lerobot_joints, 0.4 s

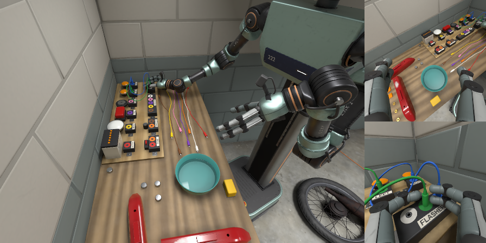R joints -8 34 71 114 45 25, 466 -683 66, 57 -81 -14, -82 -57 1, 15, tips 0 -16 129, 12 15 130, -12 15 130. L joints 22 4 136 40 -109 60, 498 115 365, 56 -56 -61, -79 -57 -22, 126, tips 0 75 145, 12 -74 147, -12 -74 147. Torso joints 783. Base. Camera 811 386 710, -37 -64 -67, -88 48 2
{"right_j1.pos": -8.3, "right_j2.pos": 34.5, "right_j3.pos": 71.3, "right_j4.pos": 114.4, "right_j5.pos": 44.7, "right_j6.pos": 25.3, "right_grip.pos": 12, "right_thumb_x.pos": 0.0, "right_thumb_y.pos": -16.5, "right_thumb_z.pos": 129.2, "right_index_x.pos": 11.5, "right_index_y.pos": 15.0, "right_index_z.pos": 130.4, "right_middle_x.pos": -11.5, "right_middle_y.pos": 15.3, "right_middle_z.pos": 130.5, "left_j1.pos": 22.2, "left_j2.pos": 4.4, "left_j3.pos": 136.0, "left_j4.pos": 40.5, "left_j5.pos": -108.8, "left_j6.pos": 60.4, "left_grip.pos": 100, "left_thumb_x.pos": 0.0, "left_thumb_y.pos": 75.1, "left_thumb_z.pos": 145.4, "left_index_x.pos": 11.5, "left_index_y.pos": -74.1, "left_index_z.pos": 146.5, "left_middle_x.pos": -11.5, "left_middle_y.pos": -74.1, "left_middle_z.pos": 146.5, "t1.pos": 783.3, "forward.pos": 0.0, "left.pos": 0.0, "turn_left.pos": 0.0}

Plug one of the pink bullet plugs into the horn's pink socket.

{"right_j1.pos": -10.4, "right_j2.pos": 35.0, "right_j3.pos": 73.4, "right_j4.pos": 115.0, "right_j5.pos": 44.8, "right_j6.pos": 24.6, "right_grip.pos": 13, "right_thumb_x.pos": 0.0, "right_thumb_y.pos": -17.5, "right_thumb_z.pos": 129.2, "right_index_x.pos": 11.5, "right_index_y.pos": 16.3, "right_index_z.pos": 130.3, "right_middle_x.pos": -11.5, "right_middle_y.pos": 16.3, "right_middle_z.pos": 130.5, "left_j1.pos": 22.1, "left_j2.pos": 4.4, "left_j3.pos": 136.0, "left_j4.pos": 40.5, "left_j5.pos": -108.8, "left_j6.pos": 60.4, "left_grip.pos": 100, "left_thumb_x.pos": 0.0, "left_thumb_y.pos": 75.2, "left_thumb_z.pos": 145.4, "left_index_x.pos": 11.5, "left_index_y.pos": -74.1, "left_index_z.pos": 146.5, "left_middle_x.pos": -11.5, "left_middle_y.pos": -74.1, "left_middle_z.pos": 146.5, "t1.pos": 783.2, "forward.pos": 0.0, "left.pos": -0.1, "turn_left.pos": 0.0}
